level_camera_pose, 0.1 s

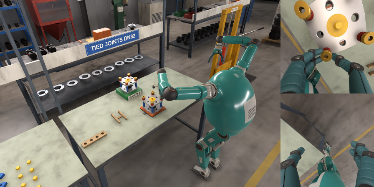R 751 891 1823, 0 100 0, 100 0 -3, 121, tips 0 -70 145, 12 68 146, -12 68 147. L 138 968 1336, 1 100 1, -21 -1 98, 19, tips 0 18 144, 12 -19 146, -12 -18 146. Base. Camera 1111, -3 57 82, 100 5 0
R688723706500600500600500497121t500500500i500500500m500500500 L534742584501600501479499598019t500500500i500500500m500500500 B500500500

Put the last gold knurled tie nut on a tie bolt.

R688723706501600500600499497120i500499500 L534742584500600501529499596004t500482492i500515495m500512496
